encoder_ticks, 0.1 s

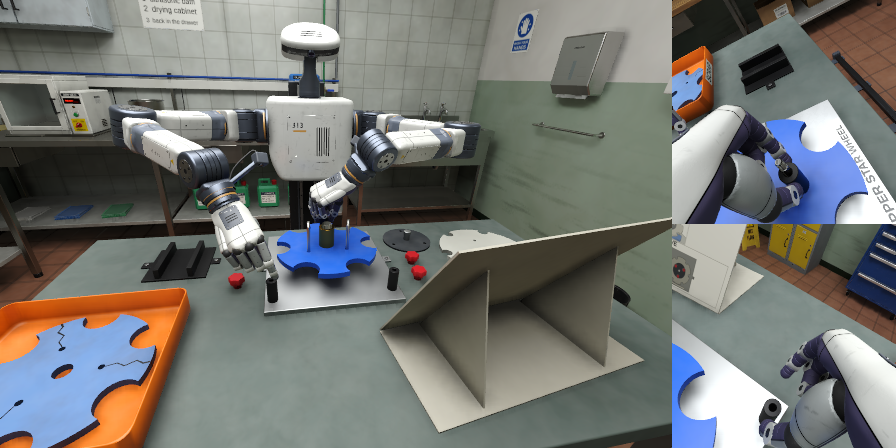R joints 98 45 -103 89 94 -41 37, 646 -136 88, -10 36 -93, 96 26 0, 31, tips 15 15 124, 15 79 126, 6 43 74, -10 40 66, -21 39 60. L joints 91 32 -90 98 119 -61 -24, 457 -4 98, -25 -2 -97, -4 100 -1, 10, tips 14 -28 124, 15 -62 126, 7 -45 63, -10 -43 56, -22 -42 51. Torso joints 622. Base. Camera 1155 -98 420, -89 16 -44, 17 99 3
3162,2558,877,3064,3114,1587,2464,31,15,15,124,15,79,126,6,43,74,-10,40,66,-21,39,60,3088,2416,1025,3167,3405,1355,1773,10,14,-28,124,15,-62,126,7,-45,63,-10,-43,56,-22,-42,51,622,0,0,2048

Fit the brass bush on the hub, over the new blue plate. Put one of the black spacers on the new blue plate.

3162,2558,877,3064,3114,1587,2464,31,15,15,124,15,79,125,6,43,74,-10,40,66,-21,39,60,3098,2415,1033,3166,3412,1344,1779,21,15,-19,124,15,-73,126,7,-45,64,-10,-42,58,-21,-41,52,622,0,0,2048
